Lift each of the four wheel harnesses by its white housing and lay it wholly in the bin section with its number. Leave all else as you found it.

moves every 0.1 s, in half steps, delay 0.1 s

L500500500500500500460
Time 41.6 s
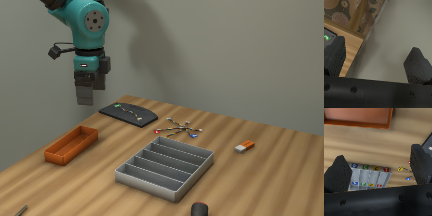C524 R458599488501600500515500599094 L444588592501600500514500599092

R493500495 L503502494500502500460
R481500488 L511504482501506502460
R464500477 L520508466504512502460
R448500465 L530516451504516502460
R436500456 L540520433505522504467
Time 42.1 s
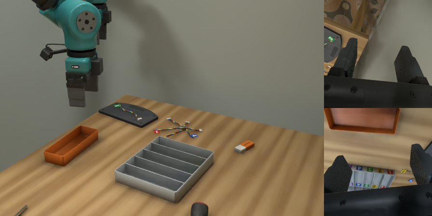C524 R451599483501600500515500599094 L449590585499600502522498597052

R429500453 L549524417506528506500
R427498452 L553526408506530506500
R427498452 L556528404507532508500
R428500451 L557528406507532508500
R429500453 L557528406506530506500
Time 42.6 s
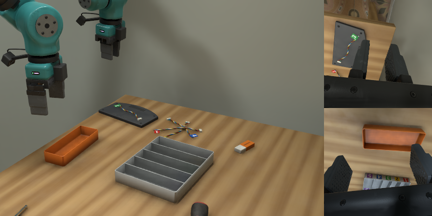C524 R431599470501600500515499599094 L463597561494599509549495587028

R427500452 L558528403504532507500
R427500452 L558526403505532509500
R431500456 L558528403505532509500
R443500464 L555530407503530510500
R456500472 L552534413503528510500
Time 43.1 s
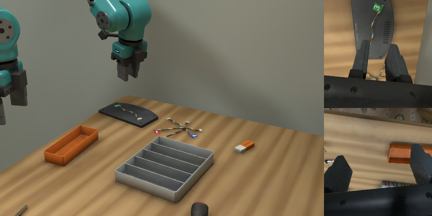C524 R412599458501600500515500599094 L479604534489598516573497568028

R470500480 L546538423502526508500
R485500490 L534542442501518506500
R495500496 L524542461502512503500
L514538476501508502500
L506528490
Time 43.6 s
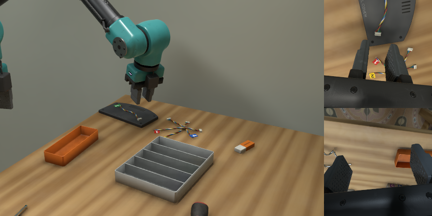C524 R408599455501600500515500599094 L488616519486597520583500555028

L501518497
hold
L500500500
hold
hold
L498506504
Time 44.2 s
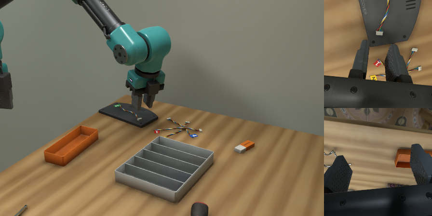C524 R408599455501600500515500599094 L488617519487597520583500555028

L494514510500496500500
L490524519500492500500
L487534526500488500500
L488538523500490500500
L490536515500494500500
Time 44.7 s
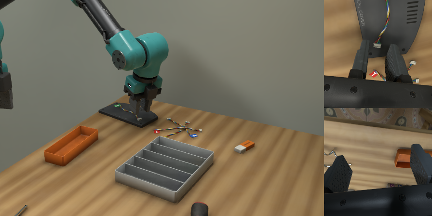C524 R408599455501600500515500599094 L485625524485597519579500561028

L493528508500496500500
L498520504
L498510501
L500504500
hold
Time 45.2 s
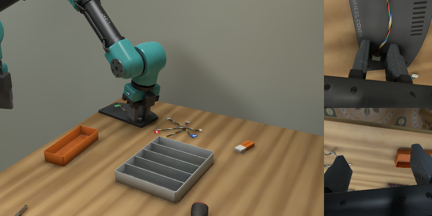C524 R408599455501600500515500599094 L485629525485597519578500562028

L500500500500500500472
hold
hold
hold
hold
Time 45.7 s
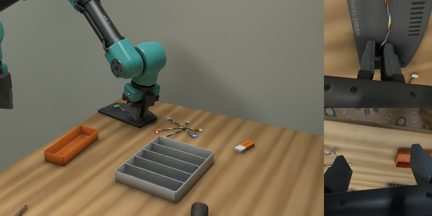C524 R408599455501600500515500599094 L485629525485597519578500562013

hold
L500488500
L500474500
L500454500
L501440497501504502500
L505428484500522500500
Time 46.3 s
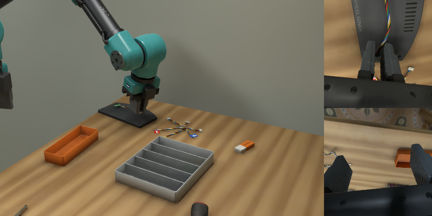C524 R408599455501600500515500599094 L485620525485597519579500561013

L507432468500540500500
L509458458500556500500
L511484450500568500500
L512498445500572500500
L511502443500572500500
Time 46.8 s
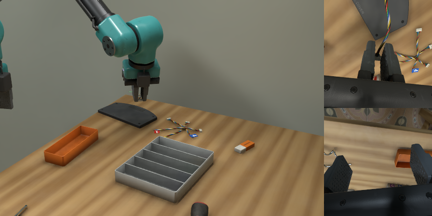C524 R408599455501600500515500599094 L488610511499597524600500504013

L511504443500574500500
L511502443499572498500
L512502445497572499500
L511502443498574501500
L511502443500572500500
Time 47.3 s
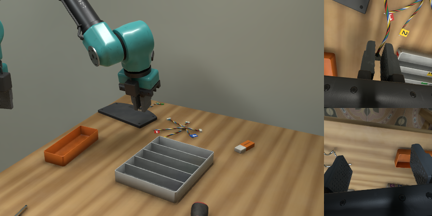C524 R408599455501600500515500599094 L491610497513597520583501444013

L510500441499572498500
L510500441499574498500
L510502441498572501500
L509502439498574501500
L509502442500574500500
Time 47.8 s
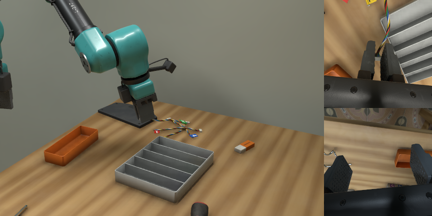C524 R408599455501600500515500599094 L493611481523597507528500404013

L507502443500570500500
L508502445497566499500
L506500450497562499500
L504502459500552500500
L504504466500542500500
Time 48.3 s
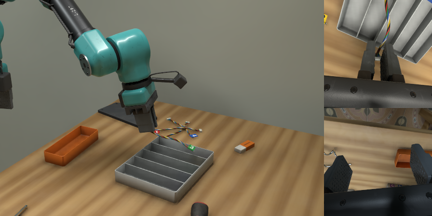C524 R408599455501600500515500599094 L495611467523597493468500405013

L503504473500532500500
L502504483498522501500
L503504489500514500500
L502502496500508500500
hold
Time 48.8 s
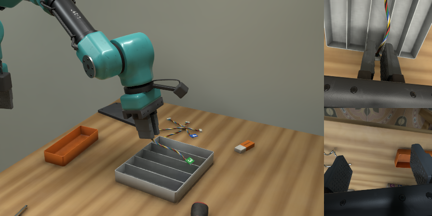C524 R408599455501600500515500599094 L496612462521597488450500414013

hold
hold
hold
L501512502500498500500
L499526503
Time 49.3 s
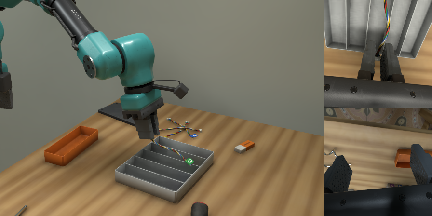C524 R408599455501600500515500599094 L496614462521597488450500413013

L499540503
L501544502
L501540502
L500532500
L500528500
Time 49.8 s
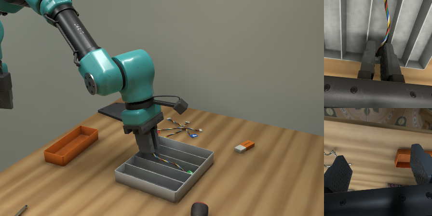C524 R408599455501600500515500599094 L496624463521597488450500413013

L500526500
L500520500
L500516500500500500510
L500508500500500500503
hold
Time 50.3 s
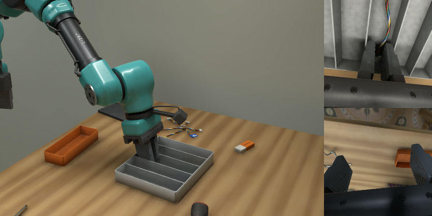C524 R408599455501600500515500599094 L496628463521597488450500413016

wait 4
L500502500500498500496
hold
L500500500500500500500
hold
L500492500
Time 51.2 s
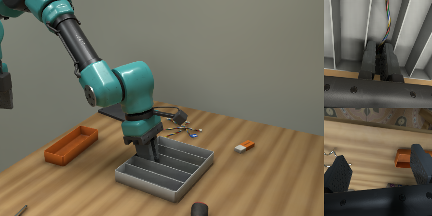C524 R408599455501600500515500599094 L496629463521597488451500413012

L500482500
L500464500
L501446502
L513442523500494496516
L533454555500482491500
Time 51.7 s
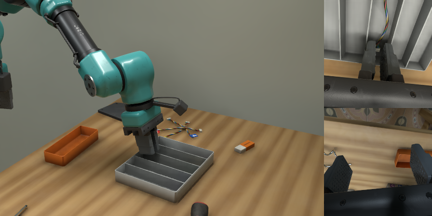C524 R408599455501600500515500599094 L496619463522597488451500413012

L552472583499472487500
L558492598498468485500
L559504600497468483500
L560508602497468483500
L555510593496470484500
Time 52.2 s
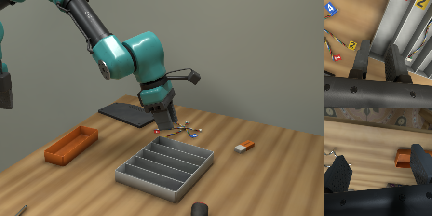C524 R408599455501600500515500599094 L512615490538592496480504402028

L551508586496474484500
L542510570497478486500
L534512556496482489500
L524514542495488491500
L514514524497494495500
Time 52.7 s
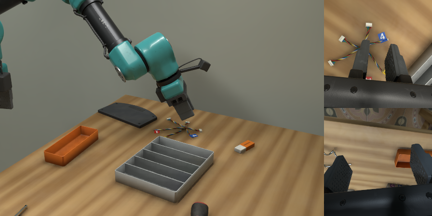C524 R408599455501600500515500599094 L522618508549587500499501400028

L509510511501496497500
hold
hold
hold
L510508501
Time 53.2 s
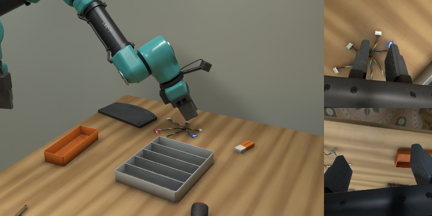C524 R408599455501600500515500599094 L524620510550587501501500400028

L522516502500496500500
L533526502500494500500
L539530501500494500500
L535534501500496500500
L525530500
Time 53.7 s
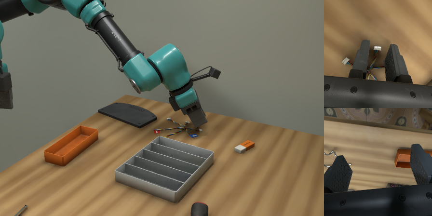C524 R408599455501600500515500599094 L532627510550587503505500400028

L513524499500498500500
L506516499
hold
hold
hold
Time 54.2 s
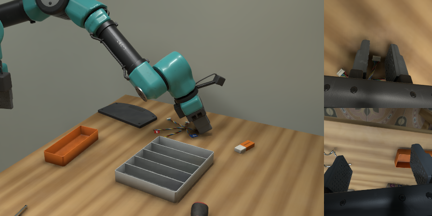C524 R408599455501600500515500599094 L534630510550587503506500400027

L501502502499500498473
hold
hold
hold
hold
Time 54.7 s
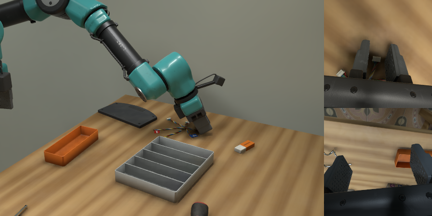C524 R408599455501600500515500599094 L534630510550586503506500400026

L500502500
hold
hold
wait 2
L501492502
L500478500
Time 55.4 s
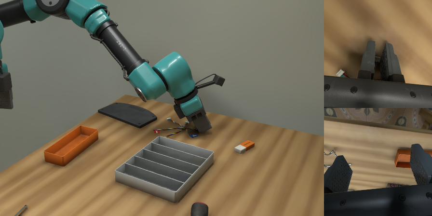C524 R408599455501600500515500599094 L534630511550586503506500400013

L502456499
L501442497
L499426487500506500500
L497418467502512499500
L495430431502524495500
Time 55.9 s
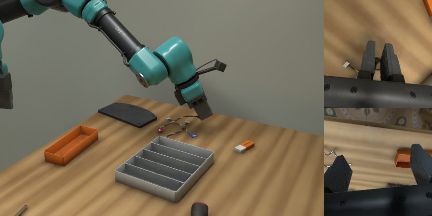C524 R408599455501600500515500599094 L534613507551586501502500400013

L495454402500536491500
L494476388499542489500
L494490388497542490500
L494496400495536491500
L494498416496530493500
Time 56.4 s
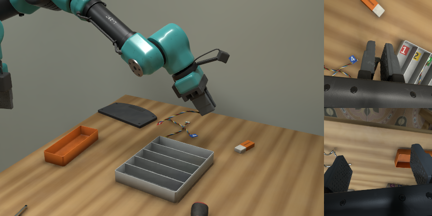C524 R408599455501600500515500599094 L533606481555582483469500405013

L495500431497526495500
L496500445497522495500
L497502463498514497500
L499504478499508498500
L499504489
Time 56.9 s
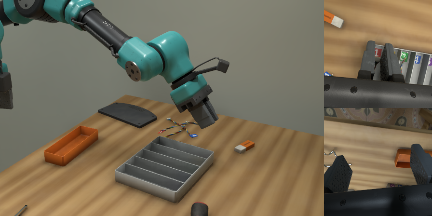C524 R408599455501600500515500599094 L532606466554579470451500413013

L499500498
hold
hold
hold
hold
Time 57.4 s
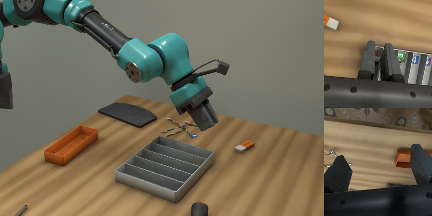C524 R408599455501600500515500599094 L532606465554579470451500413013

hold
L499514498
L501530497500502500500
L502546499
L500552500
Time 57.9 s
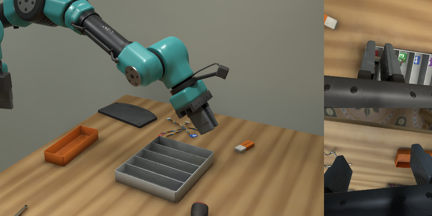C524 R408599455501600500515500599094 L532611465553579469450500413013

L500552500
L501542502
L500534500
L499528498
L500522500
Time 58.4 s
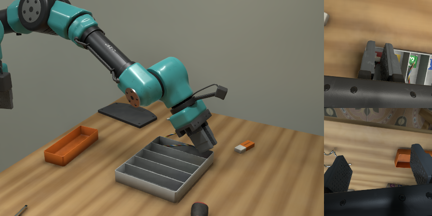C524 R408599455501600500515500599094 L532623465553579469450500413013

L500516500500500500510
L500510500500500500503
hold
hold
hold
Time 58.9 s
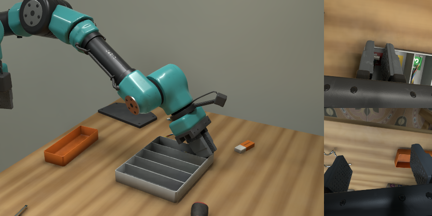C524 R408599455501600500515500599094 L532626465553579469450500413016

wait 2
L500502500500500500496
hold
L500500500
hold
L500492500
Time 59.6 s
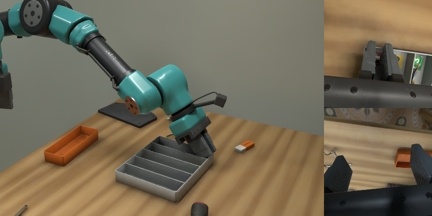C524 R408599455501600500515500599094 L532626465553579469450500413012

L500478500
L498456501498498501500
L498436504497496502500
L495438519493482511516
L486458540484462525500
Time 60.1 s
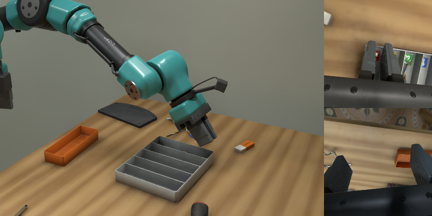C524 R408599455501600500515500599094 L531613468551581471460493409020

L481482555478448533500
L479498560476442534500
L479508560478438533500
L478508558479438532500
L477506561482438533500
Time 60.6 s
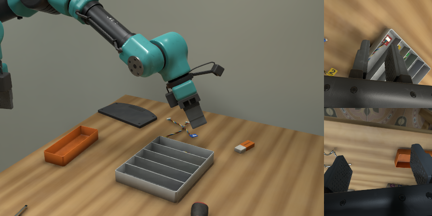C524 R408599455501600500515500599094 L525612483540589477514469406028

L479506560484436532500
L478508558486436528500
L479508560488434528500
L479506560491434528500
L478506558492434527500
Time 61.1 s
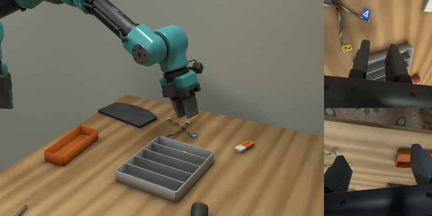C524 R408599455501600500515500599094 L518615501525596486578472444028

L477506561493432525500
L479506560495432524500
L478506558498432524500
L478506558501432522500
L478506558502432520500
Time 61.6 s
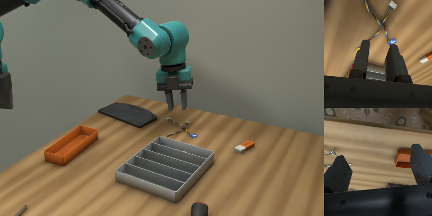C524 R408599455501600500515500599094 L513616516511599494599489499028

L480508553503438517500
L484510548503446514500
L487514537504456511500
L490516527505468509500
L494520517503480505500
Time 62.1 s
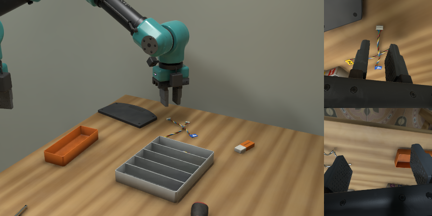C524 R408599455501600500515500599094 L509619528501600499589500545028

L498516508501490502500
L499508503
hold
hold
hold
L501508497501498502500
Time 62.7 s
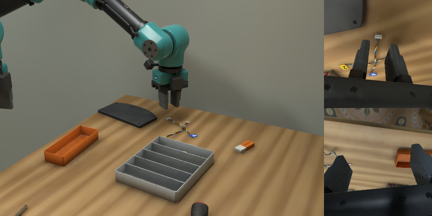C524 R408599455501600500515500599094 L508622529500600500587500549028

L502520496501496502500
L504532495500494500500
L504536495499492498500
L502534496
L502528499500498500500
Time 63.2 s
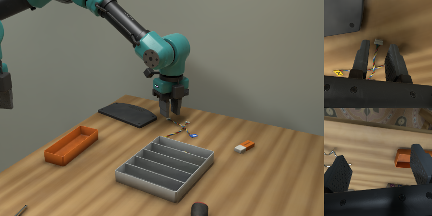C524 R408599455501600500515500599094 L509629528500600500585500553028

L500522500
L500512500
L500506500
hold
hold
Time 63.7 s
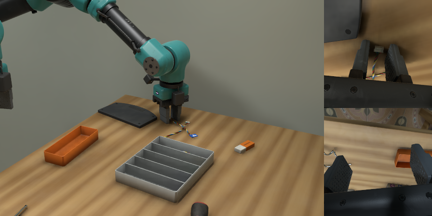C524 R408599455501600500515500599094 L509633528500600500585500553028

L500498500500500500472
hold
hold
hold
hold
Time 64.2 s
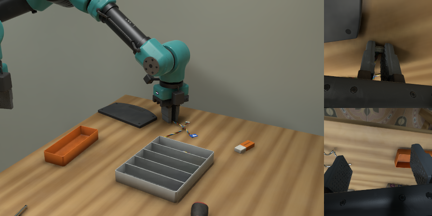C524 R408599455501600500515500599094 L509632528500600500585500553013

hold
L500490500
L500476500
L502456499
L500442496
L494426478500496500500
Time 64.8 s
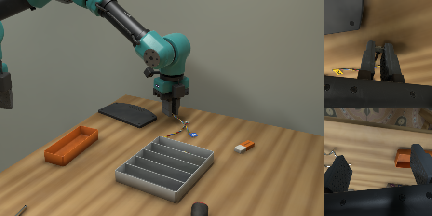C524 R408599455501600500515500599094 L509624527500600500584500554013

L487422457500492500500
L480442424501486502500
L472470398501480502500
L468490383500478500500
L468500383500478500500
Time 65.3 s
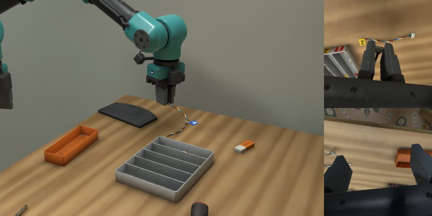C524 R408599455501600500515500599094 L503611505500600500576500566013

R500500500 L467506381500478500500
L467502381500478500500
L470502386500478500500
L471504392500480500500
L473504405500482500500
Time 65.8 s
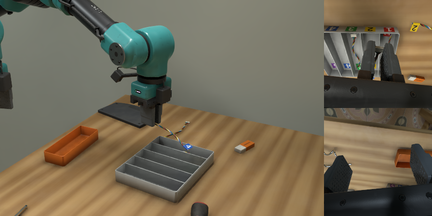C524 R408599455501600500515500599094 L494612470499600500559500581013

L477504419500484500500
L482504436499488498500
L486504448499490498500
L491504464
L493504479500496500500
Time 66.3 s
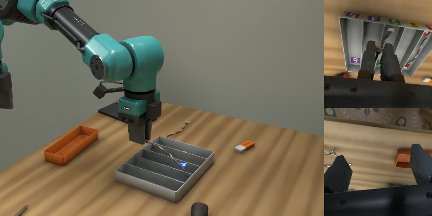C524 R408599455501600500515500599094 L490613456500600500551500586013

L497504490
hold
hold
hold
hold
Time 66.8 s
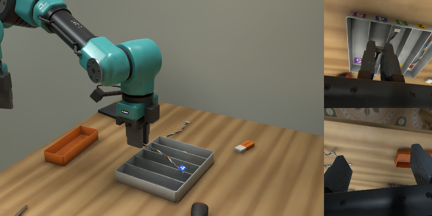C524 R408599455501600500515500599094 L489613455500600500550500587013

hold
hold
hold
L503512501
L504526502
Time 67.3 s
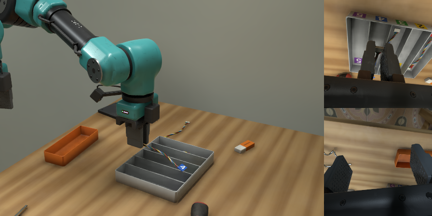C524 R408599455501600500515500599094 L490615455500600500550500587013

L503542501
L503546501498498501500
L501542502
L501532502500500500500
L499528498
